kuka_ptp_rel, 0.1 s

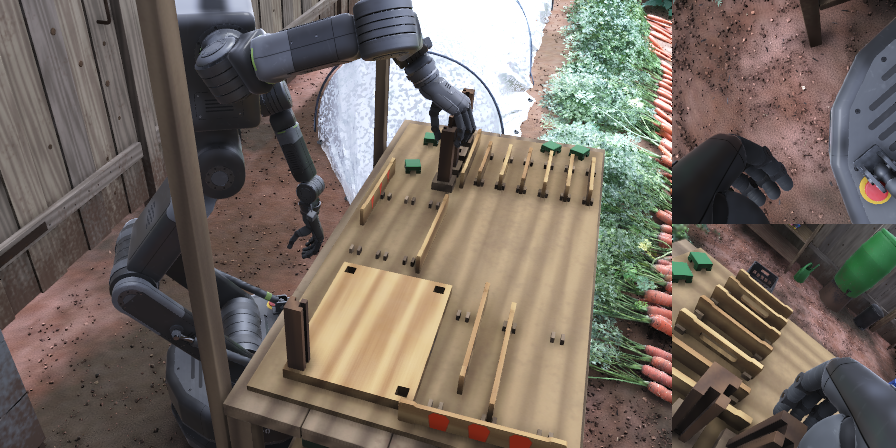R joints -62 147 55 115 66 -76 115, 478 -175 1002, 0 0 -100, 87 -50 0, 33, tips 15 23 124, 21 71 125, 4 71 126, -12 71 122, -28 73 109. L joints 22 20 -96 33 65 -25 28, 171 250 411, -65 5 -76, -76 8 65, 42, tips 15 -18 125, 21 -75 125, 4 -75 125, -12 -76 122, -27 -78 109. Torso joints 326. Base. Camera 22 -1408 1672, 13 81 -57, 99 -17 -1

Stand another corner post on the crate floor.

R: GRIP(23.1)
L: GRIP(41.5)
